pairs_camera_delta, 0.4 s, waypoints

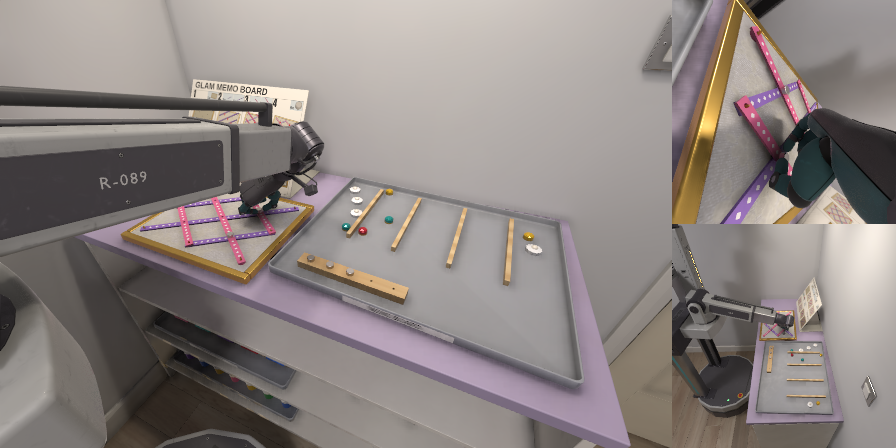R -195 -33 784, -17 46 87, -88 32 -35, 0, tips 18 34 104, 19 61 104, 6 34 79, -8 29 72, -17 31 63. Base. Camera 458, -1 -81 -58

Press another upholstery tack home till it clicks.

grip=+5 thumb thumb_x=+0 thumb_y=-3 thumb_z=+0 index index_x=-1 index_y=+5 index_z=+1 middle middle_x=+0 middle_y=+2 middle_z=+6 ring ring_x=+0 ring_y=+2 ring_z=+5 little little_x=+0 little_y=+1 little_z=+6 | base forward=+0 left=+0 turn_left=+0.0
